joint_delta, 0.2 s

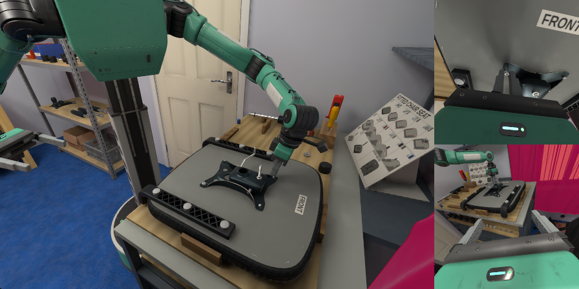R joints -56 30 27 129 -62 48 -89, 292 -317 228, 63 73 -26, 76 -65 -1, 110. L joints 55 34 -68 69 73 -88 53, 637 271 107, -20 -8 -98, 39 -92 0, 12. Torso joints 806. Base. Camera 947 -195 523, -70 51 -51, 59 80 -1

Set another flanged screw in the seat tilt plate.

L497496499492497507495488 B500500500
